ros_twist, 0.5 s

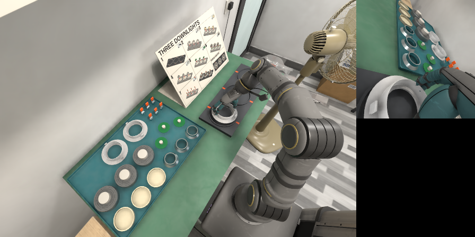R 335 -247 68, -1 1 -100, 62 78 0, 77, tips 13 -5 105, 20 84 106, 5 84 105. Base. Camera 234 185 688, 34 -38 -86, -80 -60 -5

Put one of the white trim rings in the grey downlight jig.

twist: {linear: {x: 0.000, y: -0.004, z: -0.011}, angular: {x: -0.01, y: 0.02, z: -0.01}}
gripper: {position: 0.062}
thumb: {thumb_x: 0.000, thumb_y: 0.000, thumb_z: 0.000}
index: {index_x: 0.000, index_y: 0.000, index_z: 0.000}
middle: {middle_x: 0.000, middle_y: 0.000, middle_z: 0.000}
cmd_vel: {linear: {x: 0.000, y: 0.000}, angular: {z: 0.000}}
